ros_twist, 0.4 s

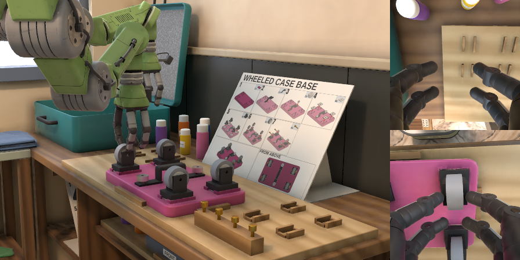R 423 156 113, 0 1 -100, 2 100 1, 26, tips 18 -21 147, 18 21 147, -18 16 145, -18 -16 145. L 607 425 175, 0 0 -100, -1 -100 0, 43, tips 18 30 146, 18 -29 146, -18 -29 146, -18 29 146. Base. Camera -167 -1060 404, 53 83 -19, 84 -54 0

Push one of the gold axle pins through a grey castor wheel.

right_twist: {linear: {x: 0.001, y: 0.000, z: 0.039}, angular: {x: 0.00, y: 0.00, z: 0.00}}
right_gripper: {position: 0.027}
right_thumb: {thumb_x: 0.000, thumb_y: 0.000, thumb_z: 0.000}
right_index: {index_x: 0.000, index_y: 0.000, index_z: 0.000}
right_middle: {middle_x: 0.000, middle_y: 0.005, middle_z: 0.000}
right_ring: {ring_x: 0.000, ring_y: -0.004, ring_z: 0.002}
left_twist: {linear: {x: 0.000, y: 0.000, z: 0.000}, angular: {x: 0.00, y: 0.00, z: 0.00}}
left_gripper: {position: 0.043}
left_thumb: {thumb_x: 0.000, thumb_y: 0.000, thumb_z: 0.000}
left_index: {index_x: 0.000, index_y: 0.000, index_z: 0.000}
left_middle: {middle_x: 0.000, middle_y: 0.000, middle_z: 0.000}
left_ring: {ring_x: 0.000, ring_y: 0.000, ring_z: 0.000}
cmd_vel: {linear: {x: 0.000, y: 0.000}, angular: {z: 0.000}}
